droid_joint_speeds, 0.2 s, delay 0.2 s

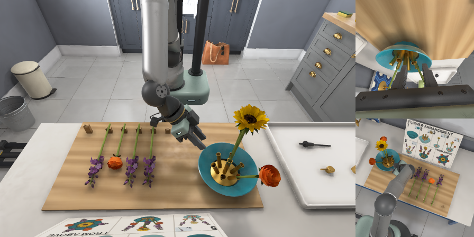R joints 15 20 13 117 54 47 -125, 519 112 122, 18 64 -75, -98 17 -10, 32. Torso joints 429. Camera 868 17 593, -69 3 -72, 1 100 3

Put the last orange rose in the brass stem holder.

[-0.19, -0.04, -0.50, -0.19, -0.89, 0.28, 1.56, 0.71, 0.000]
